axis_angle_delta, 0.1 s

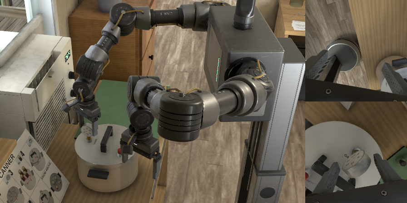R 592 -77 219, 0 0 -100, 69 -72 0, 70. L 400 316 369, 0 0 -100, 77 -64 0, 110. Base. Camera 441 1367 1334, -6 -82 -56, -100 6 2

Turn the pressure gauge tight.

right position: 0.0 0.0 0.0; rotation: 0.00 0.00 1.00 23.5; gripper: 5.0
left position: 0.0 0.0 0.0
base: 0.0 0.0 0.0
